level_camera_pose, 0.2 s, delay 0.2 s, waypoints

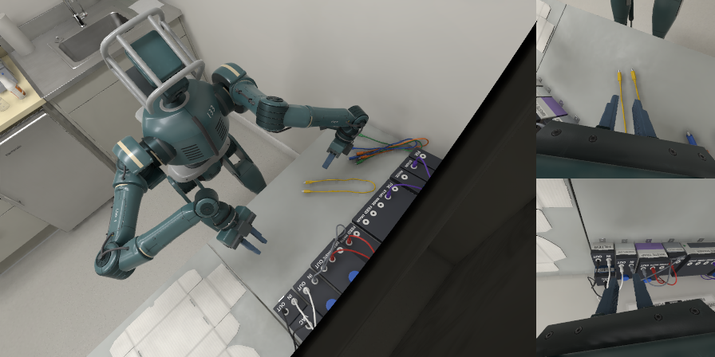R -177 798 299, 49 82 -28, 50 0 87, 25. L 53 914 644, -48 85 -21, 39 43 81, 25. Base. Camera 1039, -16 82 54, 98 19 0
R456699325549582472550500587025 L513729411452585479539543581025 B500500500

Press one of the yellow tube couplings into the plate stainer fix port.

R456699325549582471550500587025 L504737410434575495509514599025
